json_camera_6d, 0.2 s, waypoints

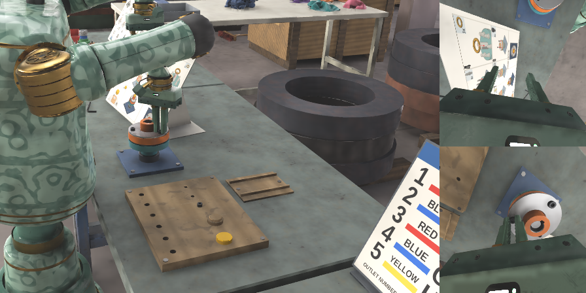R -166 -51 1440, -4 91 42, -94 -18 30, 11. L -230 -293 1615, 0 94 35, -92 13 -36, 59. Base. Camera 683, 4 -90 -43
{"right": {"position": [-0.166, -0.051, 1.440], "rotation": [-0.344, 0.385, -0.857, -0.938, -0.178, 0.296], "gripper": 0.011}, "left": {"position": [-0.230, -0.293, 1.615], "rotation": [0.388, 0.328, -0.861, -0.922, 0.134, -0.364], "gripper": 0.059}, "base": [0.000, 0.000, 0.000]}

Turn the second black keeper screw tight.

{"right": {"position": [-0.166, -0.052, 1.440], "rotation": [-0.738, 0.259, -0.623, -0.674, -0.331, 0.661], "gripper": 0.000}, "left": {"position": [-0.230, -0.293, 1.615], "rotation": [0.388, 0.328, -0.861, -0.922, 0.134, -0.364], "gripper": 0.059}, "base": [0.000, 0.000, 0.000]}
